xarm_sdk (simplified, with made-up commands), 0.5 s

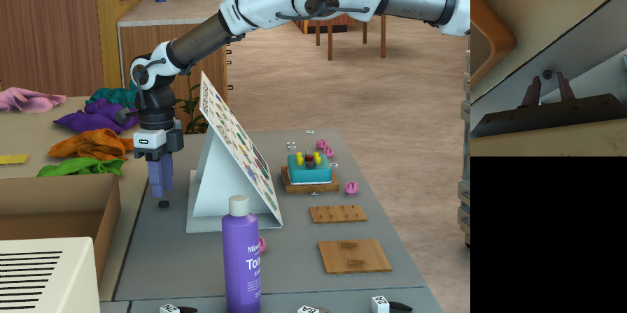R 828 -255 38, -1 0 -100, -58 -81 1, 33. Base. Camera 1008 1079 497, -23 -93 -29, -97 25 -4
arm.set_servo_cartesian([827.6, -255.0, 38.2, 179.7, 0.2, -35.5])
arm.set_gripper_position(252)
base.move(0.0, 0.0, 0.0)

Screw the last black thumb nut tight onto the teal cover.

arm.set_servo_cartesian([827.5, -251.8, 18.3, 180.3, -0.2, -35.5])
base.move(0.0, 0.1, 0.0)
